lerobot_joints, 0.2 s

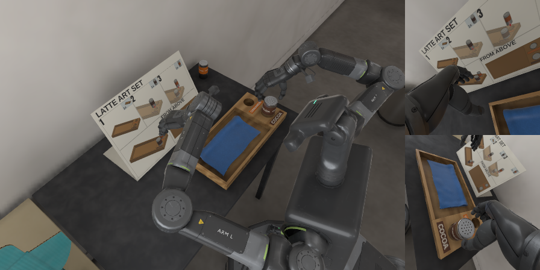R joints 95 114 -62 130 114 -67 -12, 324 -391 123, 0 0 -100, 86 50 1, 71, tips 15 4 124, 21 90 126, 4 90 125, -13 90 121, -28 91 108. L joints 114 10 -81 91 65 -95 79, 548 -50 152, 0 0 -100, -100 0 0, 80, tips 15 1 124, 21 -94 126, 4 -94 125, -13 -95 122, -28 -96 107. Torso joints 149. Base. Camera 203 488 959, 26 -55 -79, -90 -44 1
{"right_j1.pos": 94.7, "right_j2.pos": 114.1, "right_j3.pos": -61.8, "right_j4.pos": 129.8, "right_j5.pos": 114.0, "right_j6.pos": -67.4, "right_j7.pos": -12.5, "right_grip.pos": 74, "right_thumb_x.pos": 14.9, "right_thumb_y.pos": 4.0, "right_thumb_z.pos": 124.4, "right_index_x.pos": 21.2, "right_index_y.pos": 89.7, "right_index_z.pos": 125.8, "right_middle_x.pos": 3.5, "right_middle_y.pos": 89.6, "right_middle_z.pos": 125.3, "right_ring_x.pos": -12.8, "right_ring_y.pos": 90.4, "right_ring_z.pos": 121.2, "right_little_x.pos": -28.0, "right_little_y.pos": 91.5, "right_little_z.pos": 107.9, "left_j1.pos": 114.4, "left_j2.pos": 9.9, "left_j3.pos": -80.6, "left_j4.pos": 91.4, "left_j5.pos": 65.3, "left_j6.pos": -94.8, "left_j7.pos": 78.5, "left_grip.pos": 83, "left_thumb_x.pos": 15.0, "left_thumb_y.pos": 0.7, "left_thumb_z.pos": 124.4, "left_index_x.pos": 21.3, "left_index_y.pos": -94.2, "left_index_z.pos": 125.7, "left_middle_x.pos": 3.6, "left_middle_y.pos": -94.4, "left_middle_z.pos": 125.5, "left_ring_x.pos": -12.6, "left_ring_y.pos": -95.0, "left_ring_z.pos": 121.9, "left_little_x.pos": -27.6, "left_little_y.pos": -95.6, "left_little_z.pos": 106.8, "t1.pos": 148.8, "forward.pos": 0.0, "left.pos": 0.0, "turn_left.pos": 0.0}

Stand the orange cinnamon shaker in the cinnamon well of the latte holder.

{"right_j1.pos": 92.5, "right_j2.pos": 107.8, "right_j3.pos": -57.0, "right_j4.pos": 124.5, "right_j5.pos": 111.0, "right_j6.pos": -70.8, "right_j7.pos": -7.4, "right_grip.pos": 75, "right_thumb_x.pos": 14.9, "right_thumb_y.pos": 3.1, "right_thumb_z.pos": 124.4, "right_index_x.pos": 21.2, "right_index_y.pos": 89.9, "right_index_z.pos": 125.7, "right_middle_x.pos": 3.6, "right_middle_y.pos": 89.9, "right_middle_z.pos": 125.3, "right_ring_x.pos": -12.7, "right_ring_y.pos": 91.1, "right_ring_z.pos": 121.2, "right_little_x.pos": -27.0, "right_little_y.pos": 90.2, "right_little_z.pos": 108.7, "left_j1.pos": 114.4, "left_j2.pos": 9.9, "left_j3.pos": -80.6, "left_j4.pos": 91.4, "left_j5.pos": 65.3, "left_j6.pos": -94.8, "left_j7.pos": 78.5, "left_grip.pos": 83, "left_thumb_x.pos": 15.1, "left_thumb_y.pos": 0.5, "left_thumb_z.pos": 124.4, "left_index_x.pos": 21.2, "left_index_y.pos": -94.4, "left_index_z.pos": 125.7, "left_middle_x.pos": 3.7, "left_middle_y.pos": -94.6, "left_middle_z.pos": 125.5, "left_ring_x.pos": -12.6, "left_ring_y.pos": -95.2, "left_ring_z.pos": 121.9, "left_little_x.pos": -27.5, "left_little_y.pos": -95.0, "left_little_z.pos": 106.6, "t1.pos": 148.7, "forward.pos": 0.0, "left.pos": 0.0, "turn_left.pos": 0.0}
